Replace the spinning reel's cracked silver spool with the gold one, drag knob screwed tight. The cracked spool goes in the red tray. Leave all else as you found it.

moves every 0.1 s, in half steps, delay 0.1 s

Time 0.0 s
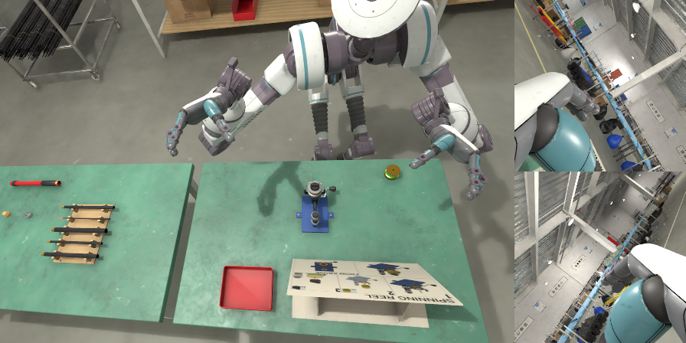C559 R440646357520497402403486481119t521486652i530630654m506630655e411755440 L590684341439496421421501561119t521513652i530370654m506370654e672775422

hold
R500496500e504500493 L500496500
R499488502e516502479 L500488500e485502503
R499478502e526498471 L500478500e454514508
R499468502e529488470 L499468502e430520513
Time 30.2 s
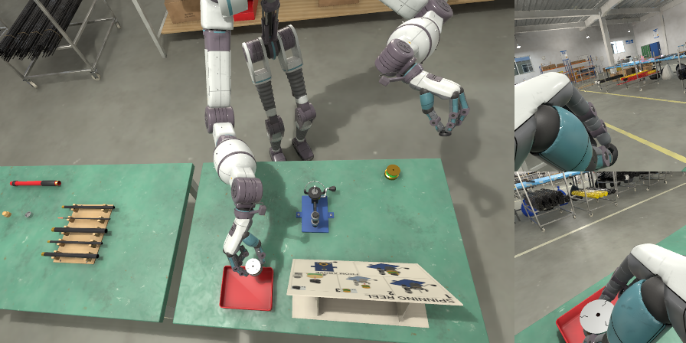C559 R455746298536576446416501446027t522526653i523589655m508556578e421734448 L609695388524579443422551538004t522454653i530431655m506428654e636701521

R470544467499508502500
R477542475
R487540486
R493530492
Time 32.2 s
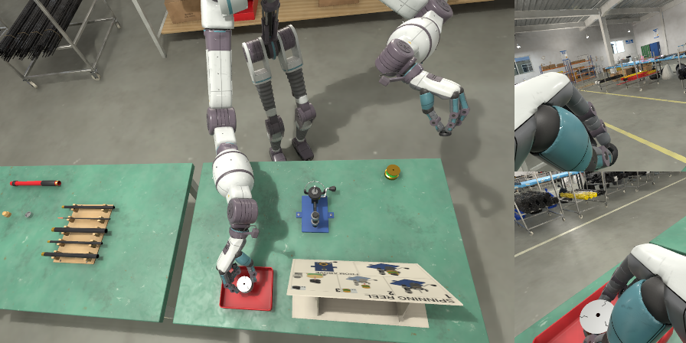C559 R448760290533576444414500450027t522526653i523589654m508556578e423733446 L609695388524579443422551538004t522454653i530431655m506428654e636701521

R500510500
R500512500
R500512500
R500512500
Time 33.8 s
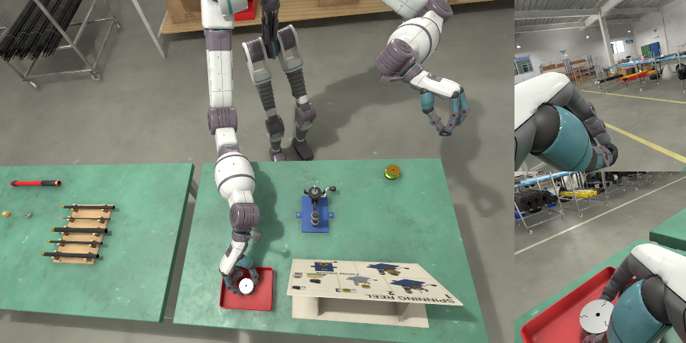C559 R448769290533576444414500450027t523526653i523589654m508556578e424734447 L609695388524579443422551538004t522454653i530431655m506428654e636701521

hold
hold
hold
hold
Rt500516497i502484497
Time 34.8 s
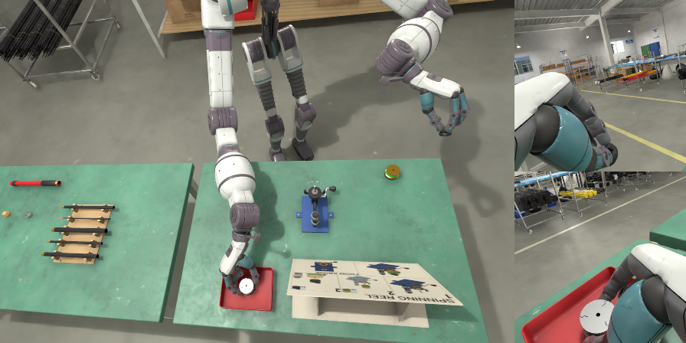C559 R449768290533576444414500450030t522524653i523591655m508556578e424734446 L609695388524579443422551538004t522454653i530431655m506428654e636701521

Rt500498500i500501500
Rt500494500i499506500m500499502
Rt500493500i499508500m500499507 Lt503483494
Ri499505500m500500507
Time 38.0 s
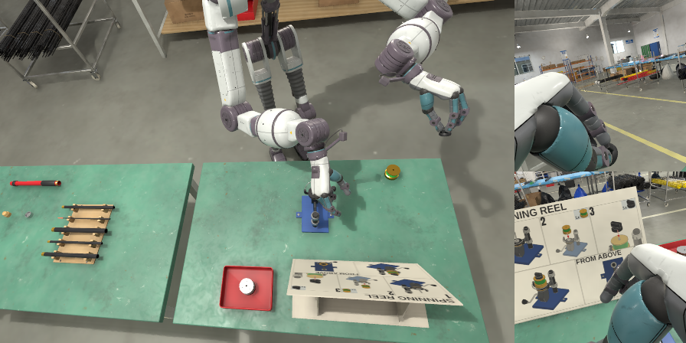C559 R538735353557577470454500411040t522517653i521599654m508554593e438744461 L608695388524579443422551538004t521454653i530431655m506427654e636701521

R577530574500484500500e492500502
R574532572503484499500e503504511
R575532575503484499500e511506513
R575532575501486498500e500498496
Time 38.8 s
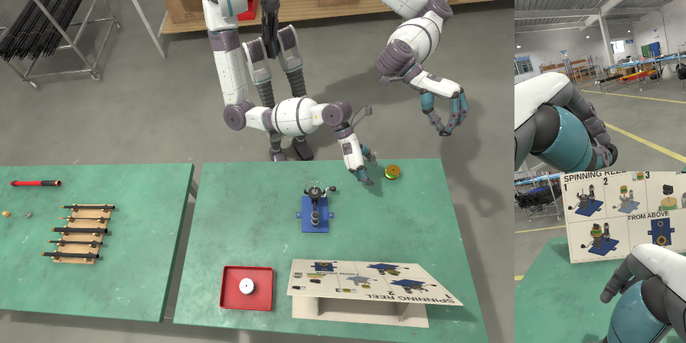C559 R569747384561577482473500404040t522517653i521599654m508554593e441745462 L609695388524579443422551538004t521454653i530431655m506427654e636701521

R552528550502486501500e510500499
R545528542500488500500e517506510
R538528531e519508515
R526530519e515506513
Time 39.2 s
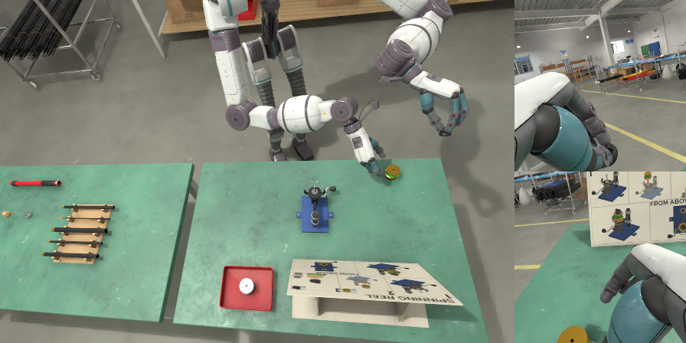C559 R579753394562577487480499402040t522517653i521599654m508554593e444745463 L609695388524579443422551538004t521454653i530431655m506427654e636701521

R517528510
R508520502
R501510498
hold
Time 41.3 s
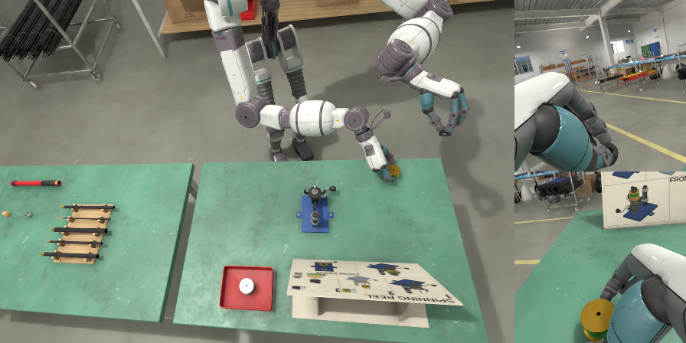C559 R590767393562577487480500402040t522517653i521599654m508554593e453746466 L609695388524579443422551538004t522453653i531431655m506427654e636701521

hold
Rt499504500i500497500
Rt499505500i500495500
Rt500505500i500495500
Rt500504500i500495500
Rt500504500i500495500
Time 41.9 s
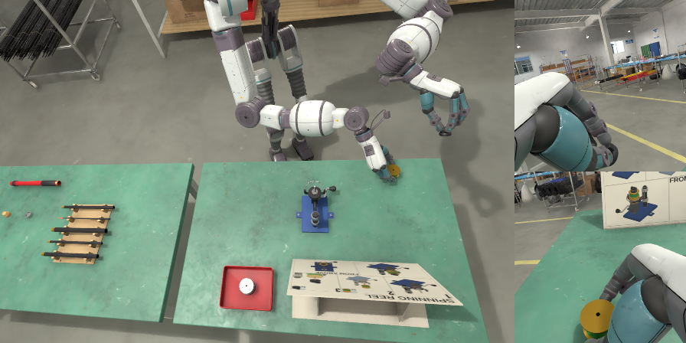C559 R590767393562577487480500402032t521522653i522593655m508554593e453746466 L609695388524579443422551538004t522453653i531431655m506427654e636701521

Ri500495500
Rt500499500i500499500
Rt501506499i501494499m500500499
Rt501513498i501488498m500499496
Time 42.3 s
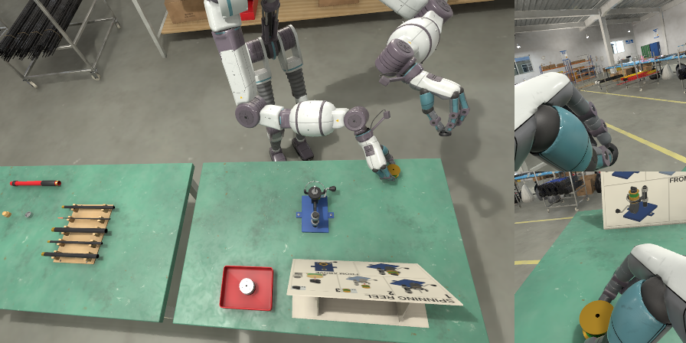C559 R590767393562577487480500402029t521523653i522591655m508554593e453746466 L609695388524579443422551538004t522453653i531431655m506427654e636701521

Rt501518497i502483497
R500496500m500500496
R500488500t502518497i503482497m500500496
R500476500m500500496
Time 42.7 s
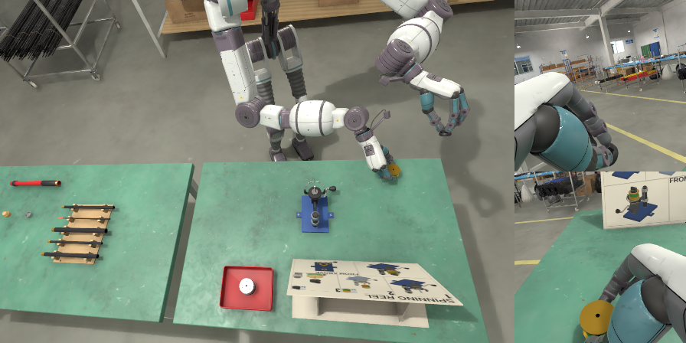C559 R590766393562577487480500402026t521525653i522589655m509554587e453746466 L609695388524579443422551538004t522453653i531431655m506427654e636701521

R498462499m500500496
R487450495500502500500i502483496m500500496e496494486
R469440489500508500500e487496486
R445438483500512500500m500500497e475498491
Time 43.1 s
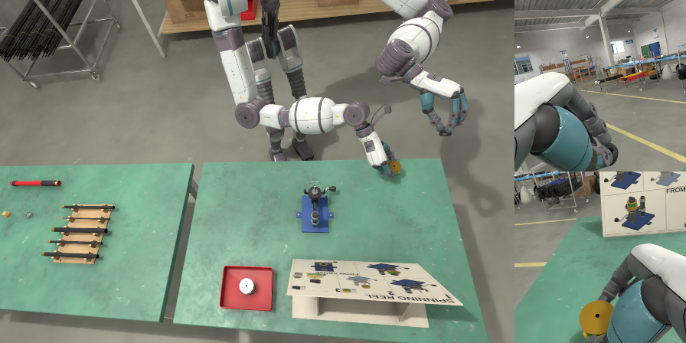C559 R587757392562577485478500403026t521525653i522589655m509554582e452745464 L609695388524579443422551538004t522453653i531431655m506427654e636701522

R423442477500516500500e465500496
R409444474500518500500m500501498e450494483
R405446473502520501500e447490476
R407444470499520502500m500502498e453492482
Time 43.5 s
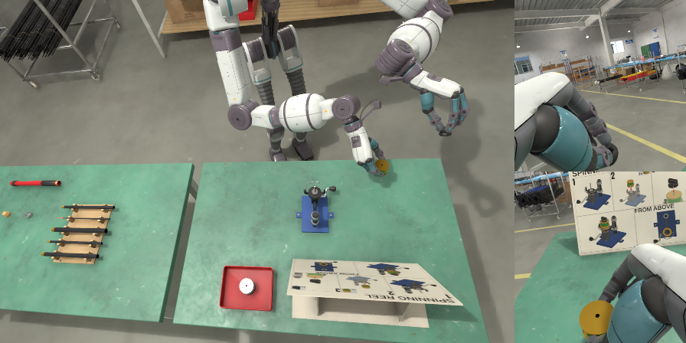C559 R569745387560577478466500406027t521525653i522589655m509555580e442744461 L609695388524579443422550538004t522453653i531431655m506427654e636701522

R408444471499520502500e459494491
R407446473502520501500e463494493
R406444472502520501500e465492489
R406448472499522502500e467492490
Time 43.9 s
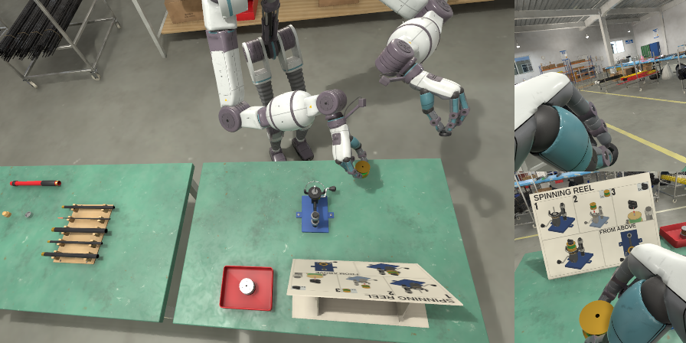C559 R550733380557577470453500412028t521525653i522589655m509556578e434743459 L609695388524579443422551538004t522453653i531431655m506427654e636701522

R404452471499522502500e467492490
R407458470499518502500e461490492
R407470470501512503500e448490494
R413482471e439490498
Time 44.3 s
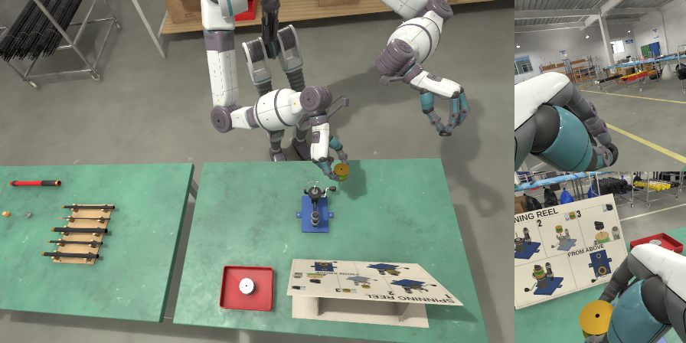C559 R530725373552577463442500418028t521525653i522589655m509556578e425741457 L609695388524579443422550538004t522453653i531431655m506427654e636701522

R422490476500502500500e436490503
R434498478e443490507
R444504482e451492509
R460512486e462496510
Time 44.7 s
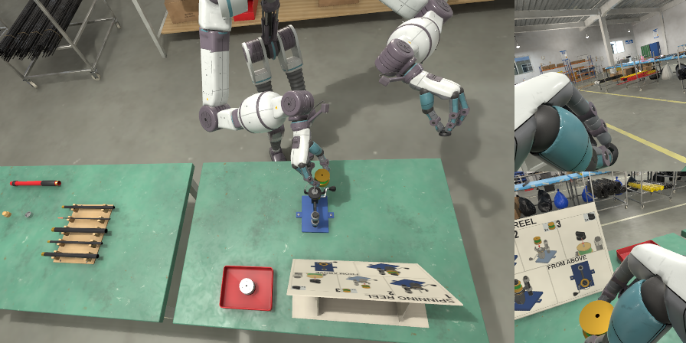C559 R515724368552577463442500419028t521525653i522589655m509556578e413739458 L608694388524579443422551538004t522453653i531431655m506427654e636701522

R476520493t504518496e474500513
R490518497
R496510500
hold
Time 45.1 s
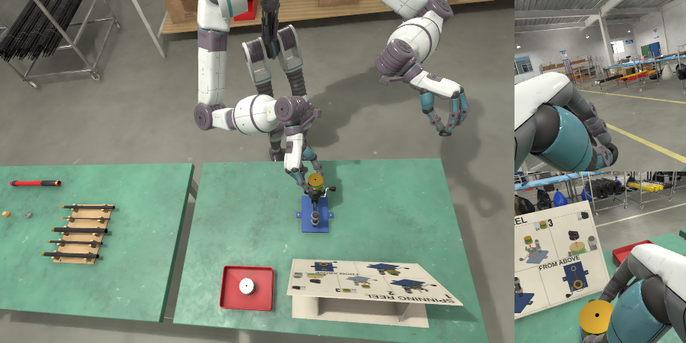C559 R512727367552577463441500419027t523525653i522589655m509556578e409739460 L609695388524579443422551538004t522453653i531431655m506427654e636701522

hold
hold
R500502500t501517497
R500504500
R499508502
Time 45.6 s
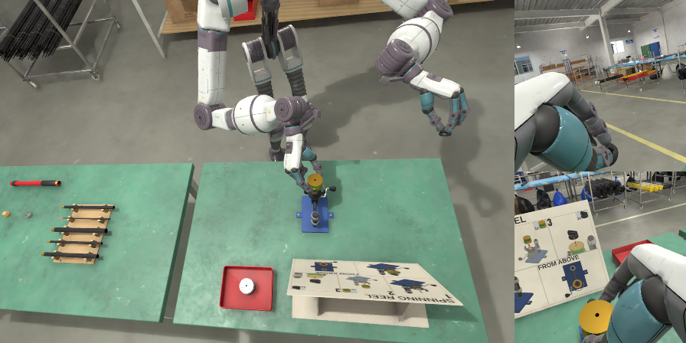C559 R512728367551577463441500419027t523525653i522589655m509556578e409739461 L609695388524579443422551538004t522453653i531431655m506427654e636701521

R499508502
R500510500
R500510500
R500512500
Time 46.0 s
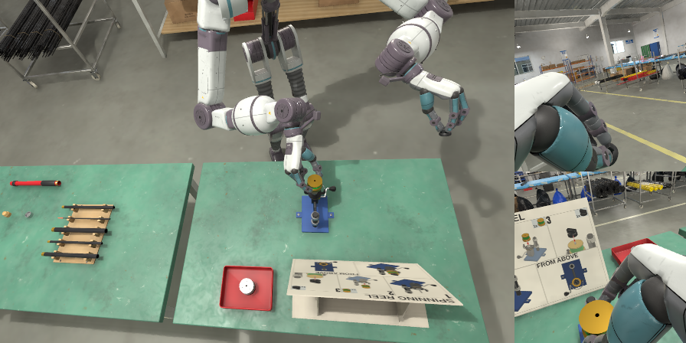C559 R512730367551577463441500419027t522525653i522589655m509556578e409740462 L609695388524579443422551538004t522453653i531431655m506427654e636701521

R500512500
R500512500
R500510500
R500510500
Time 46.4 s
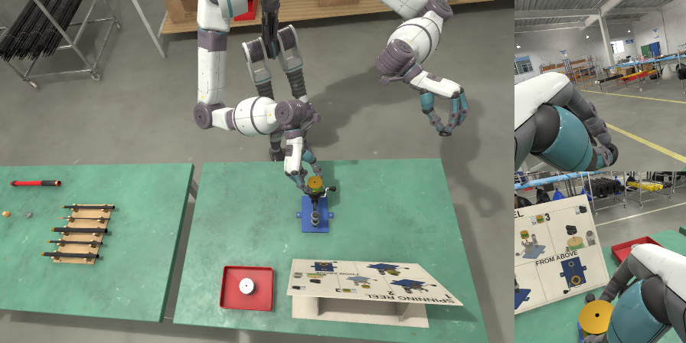C559 R512732367551577462441500419028t522525653i522589655m509556578e408740463 L609695388524579443422551538004t522453653i531431655m506427654e636701521

R499512502
R499512502
R500512500
R500512500e496498500
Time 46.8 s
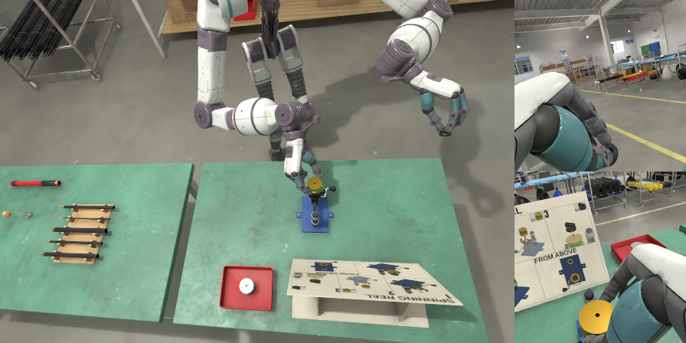C559 R512735367551577463441500419027t522525653i522589655m509556578e408741464 L609695388524579443422551538004t522453653i531431655m506427654e636701521

R500512500
R500510500
R499510502
R499510502
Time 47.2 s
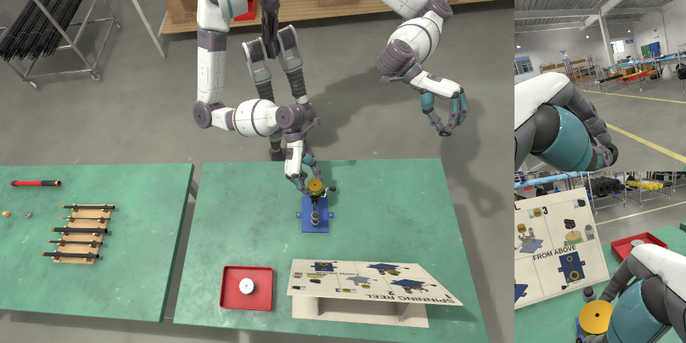C559 R512737367551577462441500419027t523525653i522589655m509556578e407741465 L609695388524579443422551538004t522453653i531431655m506427654e636701521

R499510502
R499512502
R499512502
R499512502
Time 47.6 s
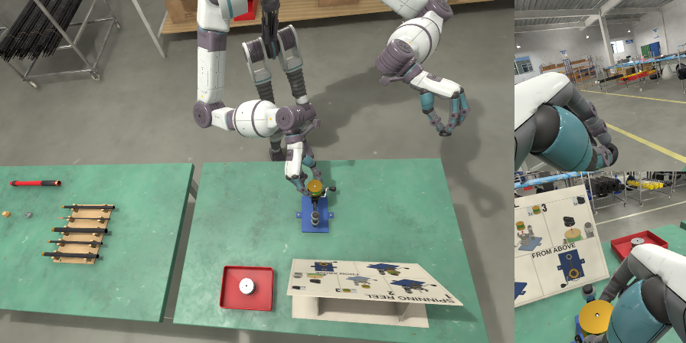C559 R512740367551577462441500419028t523525653i522589655m509556578e407741466 L609695388524579443422551538004t522453653i531431655m506427654e636701521

R499512502
R499512502
R499512502
R499510502t500518497
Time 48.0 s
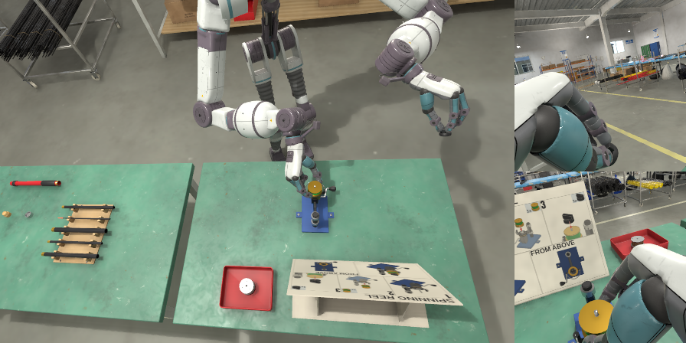C559 R512741367552577462441499419028t523525653i523589655m509556578e407742467 L609695388524579443422551538004t522453653i531431655m506427654e636701521

R500500500500500500500
hold
hold
hold
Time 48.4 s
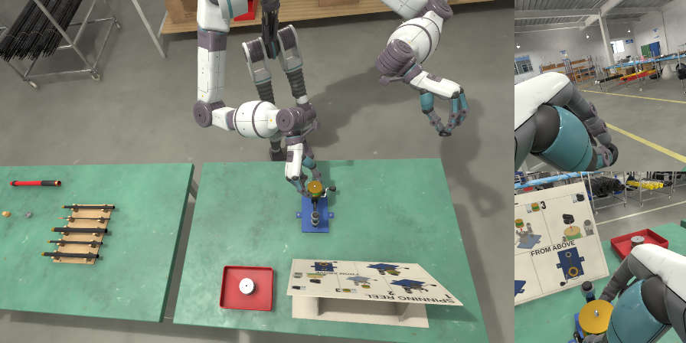C559 R512741367552577462441499419027t523525653i522590655m509556578e407742467 L609695388524579443422550538004t522453653i531431655m506427654e636701522

hold
hold
Rt500514497i502486497
Rt500505499i501495499
Rt500499500i500501500
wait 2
R500500500t500499500i500501500
Rt500498500i500502500
Rt499494500i499507500m500499504
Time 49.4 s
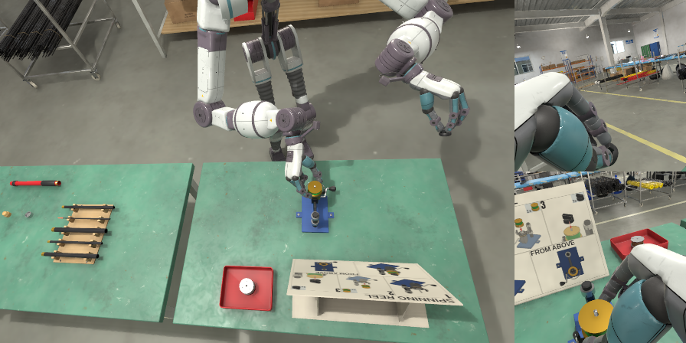C559 R512741367551577462441500419032t523522653i523592655m509556578e407742467 L609695388524579443422551538004t522453653i531431655m506427654e636701521

Rt499494500m500498508
Rt499496500m500498509
Rm500499509
Rm500500506
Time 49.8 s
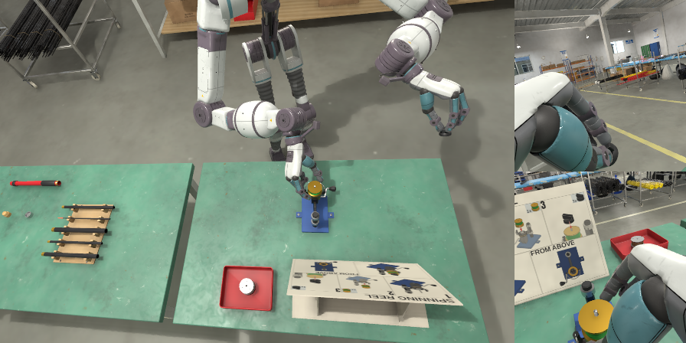C559 R512741367552577462441499419039t522517653i522598655m509554588e407742467 L609695388524579443422551538004t522453653i531431655m506427654e636701521

R500498500m500501504
R495486504
R490470506 L498500499
R477454503 L486504497502500501500
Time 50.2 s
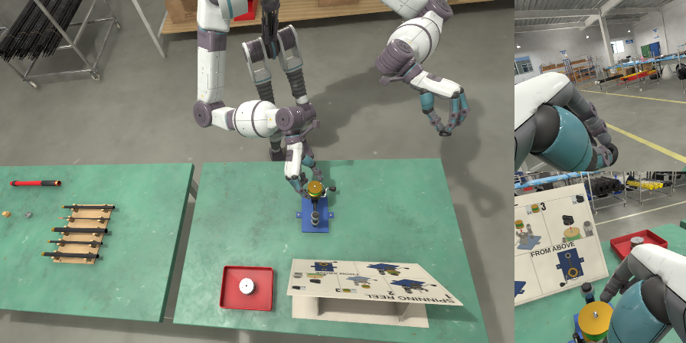C559 R511738368552577462441499419040t522517653i522599655m509555592e406741467 L609695388524579443422551538004t522453653i531431655m506427654e636701521

R463450497502502501500e479484484 L471508495506502501500
R439462477500508500500e469482485 L451514488509504500500
R421480457500514500500e466482492 L437518485512504502500
R412494445500518500500e465484496 L420524479514504503500
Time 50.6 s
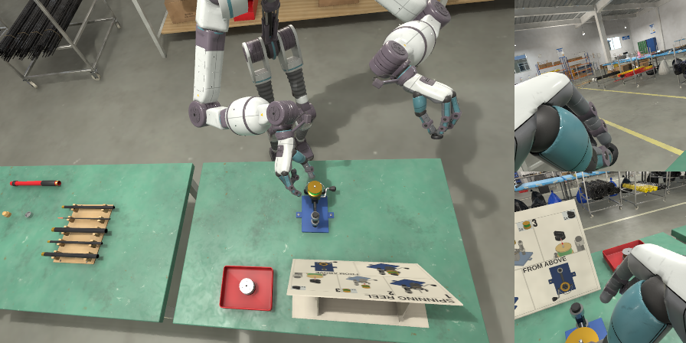C559 R499731364549577459437499422040t522517653i522599655m509555592e401738464 L599698386521582448423547542004t522453653i531431655m506427654e632704515

R411492442500518500500e465482496 L410522476517504503500
R412494445500516500500e467484497 L403530477519506504500
R410492444498516499500e468484496 L401528476519506504500
R410494444498518499500e471482495 L400530477520506505500
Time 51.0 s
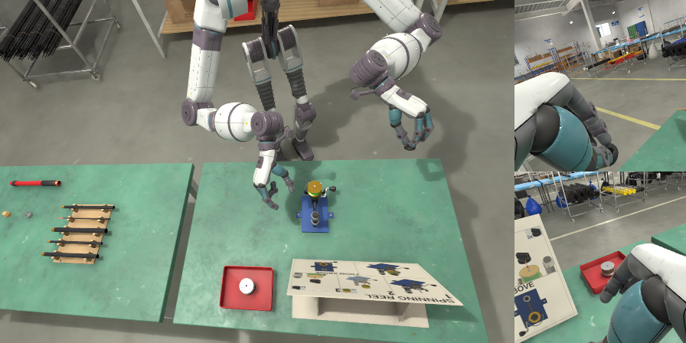C559 R480729351545577454428500430040t522517653i522599655m509555592e393735463 L580704382518589457423539550004t522453653i531431655m506427654e621707500

R410494444500518500500e473482494 L398530476520506505500
R410492444500518500500e477482492 L399528475519506504500
R412494445500516500500e479484493 L398532476519506504500
R413492443497516501500e480484491 L398530476519508504500
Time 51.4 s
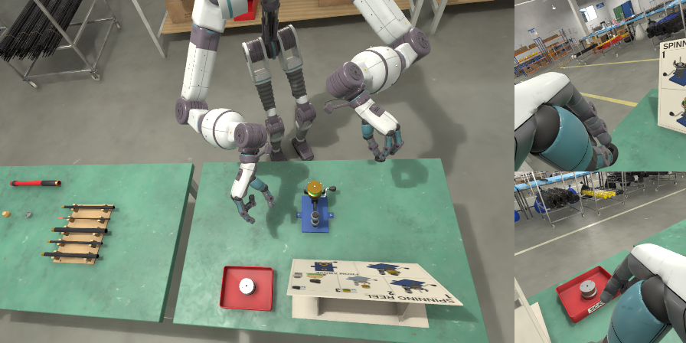C559 R462729339539577449420501440040t522517653i522599655m509555592e388731462 L559711377513594470424529558004t522453653i531431655m506427654e607709486

R413492443497516501500e481482489 L399526475519508504500
R417496448497516501500e484484488 L401530476520506505500
R421494453498516499500e488484489 L401530476519506504500
R432494459500514500500e491486488 L406528479519506504500
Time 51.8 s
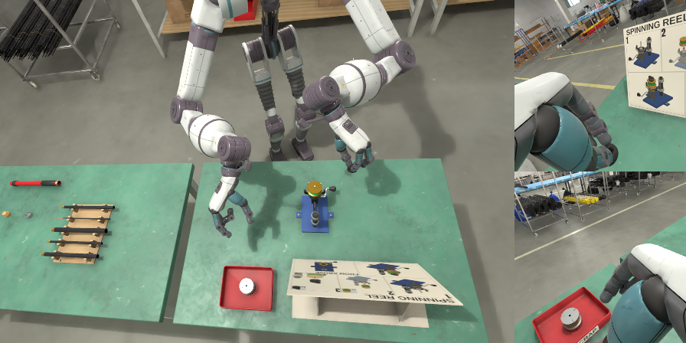C559 R444727327533576444414500449040t522517653i522599655m509555592e385727459 L537717372509598483427518565004t522453653i531431655m506427654e591710474

R440494464500512500500e494488487 L412524480516506504500
R449496469499510502500e495490488 L425526482514504503500
R456496472499508502500e496492491 L435528484510504503500
R465496477498508499500e498492492 L445526487
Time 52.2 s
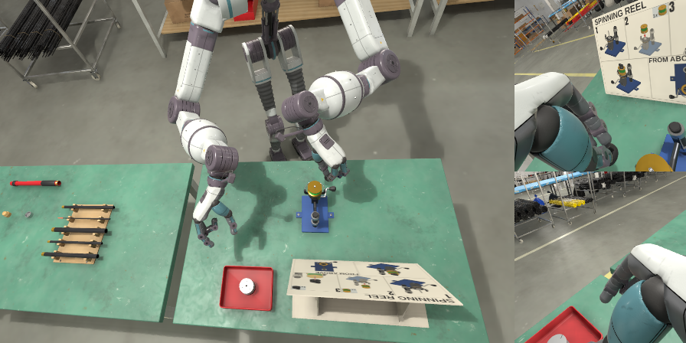C559 R432726320529576442411500455040t522517653i522599655m509555592e384725457 L521722368507600493428510569004t522453653i531431655m506427654e577709466

R472500484498506499500 L454528492502502501500
R484498491 L466524495
R495498497 L475518495
L488512498
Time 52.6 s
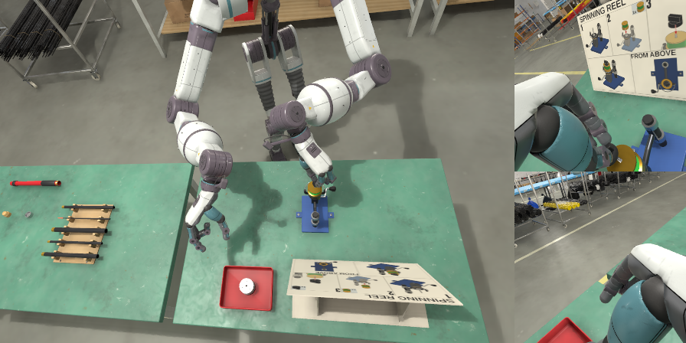C559 R428726317528576441409500458040t522517653i522599655m509555592e383724456 L513728367507600494429509570004t522453653i531431655m506427654e570711465

hold
hold
hold
hold
hold
